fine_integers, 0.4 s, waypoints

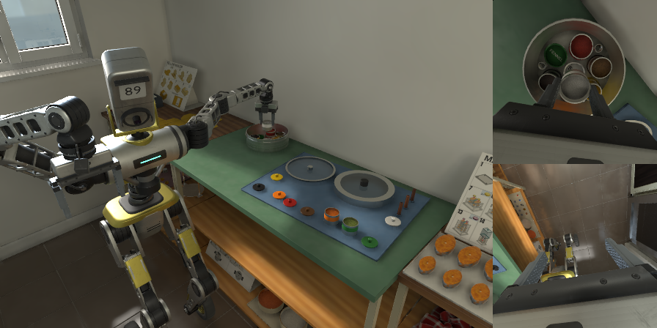R 386 -254 1202, 0 0 -100, 0 -100 0, 110. L -134 767 943, -6 9 -99, 85 52 0, 53. Base. Camera 1099 -385 1641, -68 55 -49, 64 76 -4
38595,-25374,120218,-31412,4,-4,11000,-13430,76709,94305,-14889,-26570,-796,5286,0,0,0

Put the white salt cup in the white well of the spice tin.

38614,-25385,120245,-31409,-1,-6,11000,-13429,76723,89931,-14993,-26536,-788,4363,39,1,0
